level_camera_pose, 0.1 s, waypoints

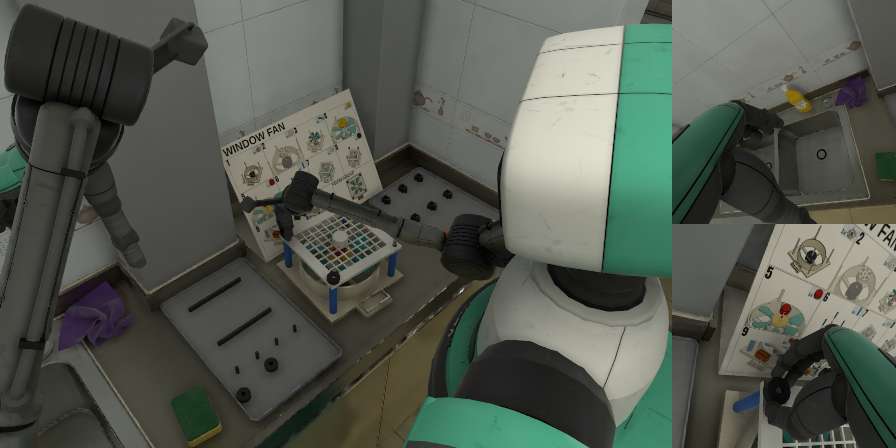R -109 813 842, -2 100 0, -27 -1 96, 21, tips 15 28 124, 24 64 125, 7 63 125, -10 40 65, -21 39 58. L -229 332 340, 0 100 0, 87 0 -49, 96, tips 15 12 123, 21 -106 124, 4 -106 125, -13 -107 122, -28 -104 102. Base. Camera 1719, 0 69 73, 100 -1 0
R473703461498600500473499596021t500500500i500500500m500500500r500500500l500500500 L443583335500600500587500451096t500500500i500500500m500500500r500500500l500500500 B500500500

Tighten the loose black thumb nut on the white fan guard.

R473703460498600500473500596004t503529489i498483495m499485493r500500497l501500498
